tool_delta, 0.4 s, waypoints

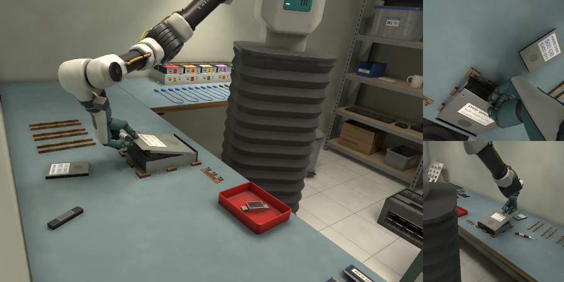R -185 347 773, 70 44 56, -41 89 -19, 0, tips 14 41 122, 25 51 125, 5 53 124, -10 43 56, -21 38 53. Base. Camera 1226, 4 40 92, 100 -9 0

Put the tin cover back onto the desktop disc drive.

R502523504500501499500t502516493i496491497m501492495r500500500l500500500 B500500500
